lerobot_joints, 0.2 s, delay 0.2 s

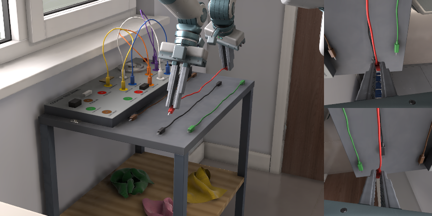R joints 98 25 -124 122 80 -91 22, 477 -235 850, 4 -51 -86, 96 -21 17, 11. L joints 101 23 -126 120 84 -83 8, 488 208 854, 2 42 -91, -100 -4 -4, 11. Torso joints 698. Base. Camera -82 1503 1394, 39 -84 -36, -90 -43 1
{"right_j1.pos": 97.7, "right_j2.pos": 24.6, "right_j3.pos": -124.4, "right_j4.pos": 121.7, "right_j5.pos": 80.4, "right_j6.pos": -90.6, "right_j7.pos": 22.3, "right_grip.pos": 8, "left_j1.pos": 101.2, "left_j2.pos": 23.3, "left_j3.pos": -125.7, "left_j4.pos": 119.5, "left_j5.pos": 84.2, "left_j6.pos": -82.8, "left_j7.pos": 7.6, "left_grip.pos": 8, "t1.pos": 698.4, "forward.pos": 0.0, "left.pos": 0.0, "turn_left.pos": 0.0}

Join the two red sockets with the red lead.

{"right_j1.pos": 100.9, "right_j2.pos": 29.8, "right_j3.pos": -119.1, "right_j4.pos": 127.8, "right_j5.pos": 76.9, "right_j6.pos": -86.3, "right_j7.pos": 38.7, "right_grip.pos": 0, "left_j1.pos": 106.3, "left_j2.pos": 42.9, "left_j3.pos": -122.1, "left_j4.pos": 124.3, "left_j5.pos": 83.8, "left_j6.pos": -71.0, "left_j7.pos": -3.4, "left_grip.pos": 0, "t1.pos": 699.0, "forward.pos": -0.1, "left.pos": 0.2, "turn_left.pos": 0.0}
